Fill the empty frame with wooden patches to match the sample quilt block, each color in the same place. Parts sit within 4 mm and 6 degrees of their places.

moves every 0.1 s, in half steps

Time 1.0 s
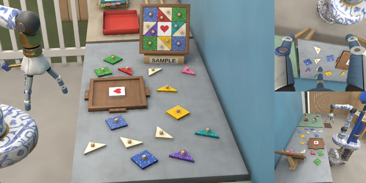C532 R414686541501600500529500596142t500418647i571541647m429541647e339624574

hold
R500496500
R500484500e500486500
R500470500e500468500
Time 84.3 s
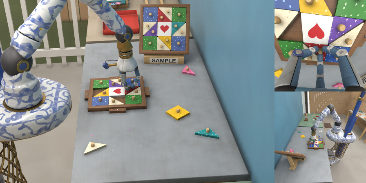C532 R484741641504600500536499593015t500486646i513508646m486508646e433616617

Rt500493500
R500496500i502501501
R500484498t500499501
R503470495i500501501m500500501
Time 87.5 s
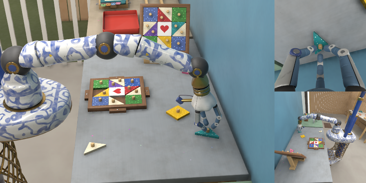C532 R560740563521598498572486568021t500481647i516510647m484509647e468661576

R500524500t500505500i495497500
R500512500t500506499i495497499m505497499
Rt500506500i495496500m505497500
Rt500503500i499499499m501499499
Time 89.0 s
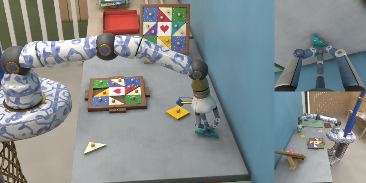C532 R560741563521598498572486568007t500489646i510506646m490506646e468660576

R477452517498504501500t500512493i481490488m518490489
R455458532500506502500e473410541
R435466546497508503500t500514492i480489487m519490488
R417480560497512503500
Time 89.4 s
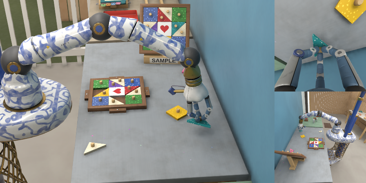C532 R551732570520598496575488565007t500488646i510506646m490506646e463642585

R407494568497514505500t500516491i478488485m522488486
R401498568495514505500t500518489i475487482m524487483
R402498571495514505500t500519489i474486481m525487482
R405500569495514505500
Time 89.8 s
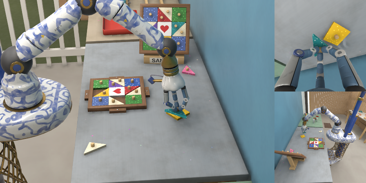C532 R530731584517598491581491557007t500489645i510506646m490505646e451625598

R402500571496514507500
R402500571497514505500
R402500571495514505500
R402500571495514505500
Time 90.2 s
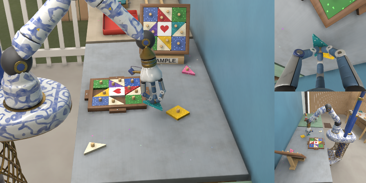C532 R509731599514598486587495549007t500489645i510506646m490506646e438616609

R407500570495514505500e438480559
R407500570493514504500e437484556
R407502570493514504500e437486548
R415506561495512503500e445492540
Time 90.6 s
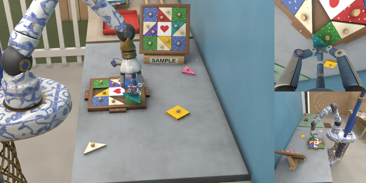C532 R488731614510598481592498540007t500489645i510506646m490506646e424612621

R425512552495510503500t500516491i477488484m522488485
R448518536497508503500t500514492i480489486m520490487
R469522523t500513493i481490488m518491489
R487518511500502502500
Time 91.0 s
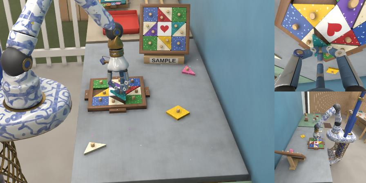C532 R476735623508597478594500534007t500489646i510506646m490506646e417613627

R495508503
R500502500
hold
hold
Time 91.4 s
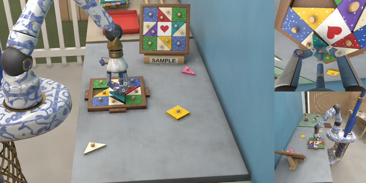C532 R476736623507597478594501534007t500489646i510506646m490506646e418613627

R500500500
hold
R500502498500502498500
R501504496501504496500
R501508496
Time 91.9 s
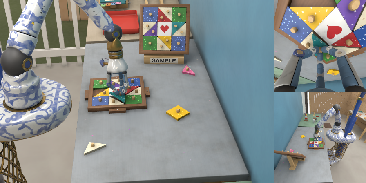C532 R476737623508597478595499532007t500489646i510506646m490506646e418613628

R500512500
R501508502
R503504503502500499500
R500504500508500494500
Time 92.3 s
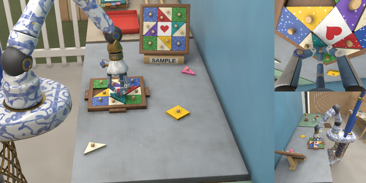C532 R476739623509597480595497532007t500489646i510506646m490506646e419614628

R497508497511500488500t500510495i485492491m514493492
R495510497514500487500t500503499i495497498m505497498
R497510497515500487500t500499500i501500500m499500500
R499506496t500499500i501501500m499501500
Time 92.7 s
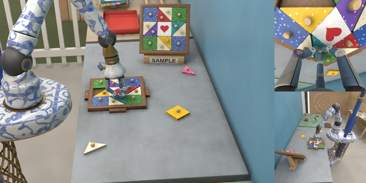C532 R476740623518598489594486531010t500487646i512506647m489506647e419611624

R499502498t500499499i501501499m499501499
Rt500498499i501501499m498501499
Rt500495500i504503500m496502500
Rt500494501i504503500m495503500
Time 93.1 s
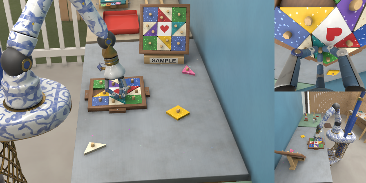C532 R476741622518598490594486531016t500484645i514508646m486508646e419611623

R500498500t500493501i503502500m497502500
R500486500t500494501
R499474498t500495501
R495470486t500501500
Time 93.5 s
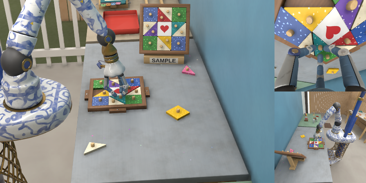C532 R475737622518598490594486531024t500478646i516510646m484509646e417609622

R493470471501496502500
R485482445501492504500t500503500
R477494420500490506500
R471500400502486509500
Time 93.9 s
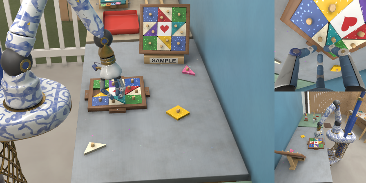C532 R471734608515598492592489537022t500481646i516510646m484509646e417604612

R468500387501484511500
R466498380502484509500
R465498382502484509500
R465500382501484511500
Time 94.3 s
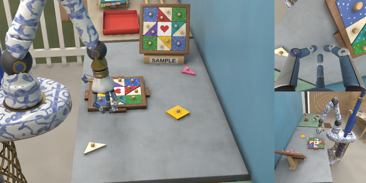C532 R464733583510599495587494548022t500481646i516510646m484509646e419600593

R466500380503482511500
R468500381504484509500
R468500381502484509500
R471500394502486509500
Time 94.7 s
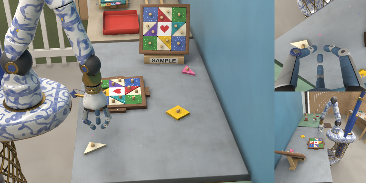C532 R457734557503600499581498559022t500481646i516510646m484509646e419599576

R475502409502488507500
R483508434501490504500
R490514458499494504500
R494512482
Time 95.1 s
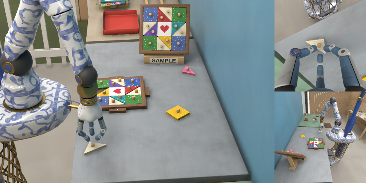C532 R453736545500600501577500564022t500481646i516510646m484509646e421601568

R499508496
hold
hold
hold
hold
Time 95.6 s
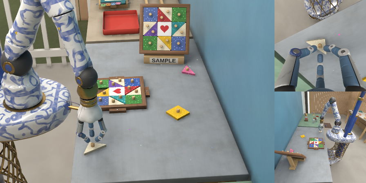C532 R453736544500600500577500563022t500481646i516510646m484509646e422601567

R498518500
R498534500t500502500i498499500m501499500
R499534498t500504500i496498500m503498500
R498524500t500504500
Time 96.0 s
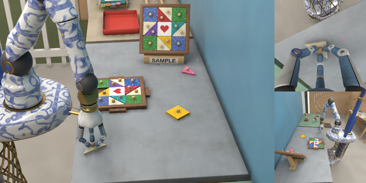C532 R453742544500600500577500563017t500484646i514509646m485508646e426604564

R500512500t500505500i496497500m503498500e513508499
Rt500504500i496497500m503498500
Rt500504500m503498500
R500500500t500499500i501500500m504498501
Rt500504498i495497497m504498498
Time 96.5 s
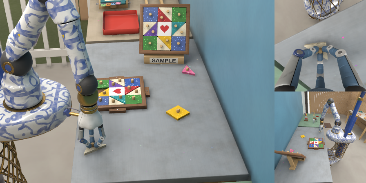C532 R453743544500600500577500563012t500486647i512507647m488506647e428605564

Rt500512494i485491491m513493492
Rt500520489i476486483m521488484
Rt500516492i480489487m518490488
R500500500t500514492i481489488m517491489
